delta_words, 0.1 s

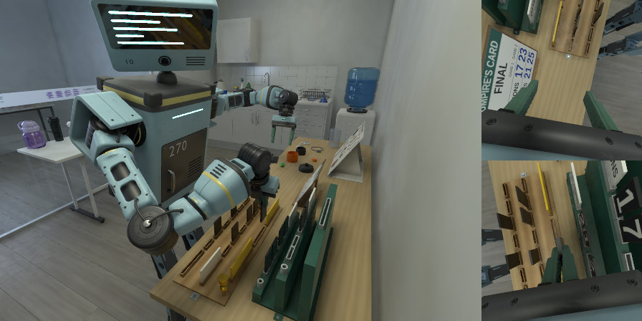R 72 435 680, 17 92 35, 89 0 -45, 5. L 192 358 1095, -16 94 -31, -89 0 45, 77. Base. Camera 632, 0 38 92, 100 1 0

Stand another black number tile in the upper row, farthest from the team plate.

R right 13 up 8 near 54 tipaway 0 close 5 L right 0 B500500500
